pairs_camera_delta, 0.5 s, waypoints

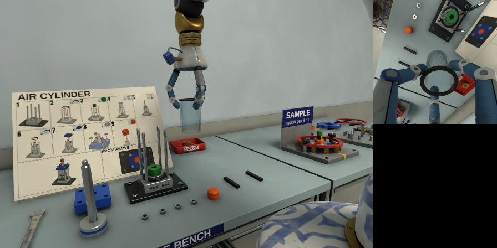R 15 -56 574, 3 98 20, -42 -17 89, 51, tips 0 -25 145, 33 18 146, -33 18 146. Base. Camera 1126, -4 -98 -20

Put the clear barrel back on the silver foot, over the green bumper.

position x=-82 y=-29 z=-59 rotation rx=-0.4 ry=-0.4 rz=-0.4 grip=-15 thumb thumb_x=+0 thumb_y=+11 thumb_z=-4 index index_x=-16 index_y=-8 index_z=-5 middle middle_x=+17 middle_y=-9 middle_z=-5 | base forward=+0 left=+0 turn_left=+0.0
